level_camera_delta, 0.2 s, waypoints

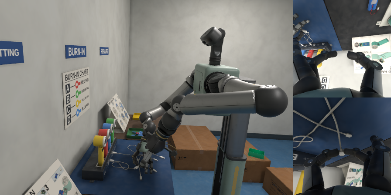R -15 661 1059, -23 90 -36, 75 -7 -65, 10, tips 0 -16 129, 23 78 145, 0 11 131, -23 77 145. L 8 471 793, -44 89 14, -30 0 -95, 23, tips 0 21 129, 23 -102 129, 0 -19 131, -23 -101 131. Base. Camera 724, 1 23 97, 100 -5 0

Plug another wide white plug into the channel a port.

R472501503501524501490t500506496i500500500m500491495r500500499 L500500500500500500500t500500500i500500501m500500500r500497497
